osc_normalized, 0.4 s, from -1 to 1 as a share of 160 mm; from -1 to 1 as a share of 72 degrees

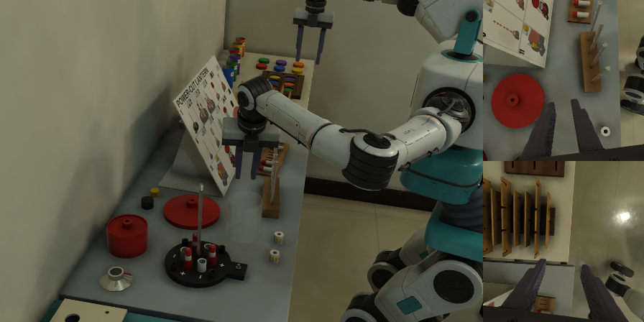R 590 -303 239, 0 0 -100, -96 -27 0, 58. L 445 380 152, 17 -29 -94, -85 -52 1, 27. Base. Camera -83 1420 819, 41 -78 -48, -87 -50 7

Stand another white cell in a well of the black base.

[0.000, 0.000, 0.000, 0.000, 0.000, 0.000, 0.09, 0.172, -0.517, 0.020, 0.169, 0.058, -0.295, 0.58, 0.000, 0.000, 0.000]
